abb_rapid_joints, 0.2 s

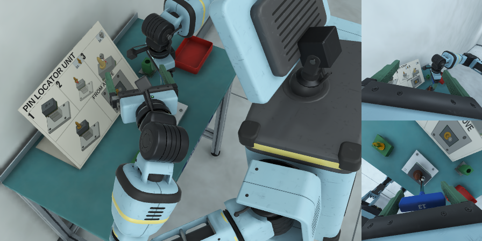R joints 105 26 -84 97 -88 96 19, 463 -94 1072, 0 0 -100, 78 -62 0, 95. L joints 85 49 -19 135 -102 73 25, 392 149 1387, 67 -71 -19, -74 -66 -14, 110. Torso joints 492. Base. Camera 87 589 2023, 22 -49 -84, -91 -41 0
T_ROB_R: MoveAbsJ [104.9,26.4,-83.9,97.3,-87.8,96.5,19.4], vmax, fine, tool0;
T_ROB_R: g_MoveTo 94.8;
T_ROB_L: MoveAbsJ [85.5,48.6,-18.8,134.9,-101.6,72.8,24.8], vmax, fine, tool0;
T_ROB_L: g_MoveTo 110.0;
Set_torso [492.4];
Set_base [0.0,0.0,0.0];

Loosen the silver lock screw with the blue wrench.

T_ROB_R: MoveAbsJ [105.0,26.2,-84.1,97.2,-88.0,96.7,47.0], vmax, fine, tool0;
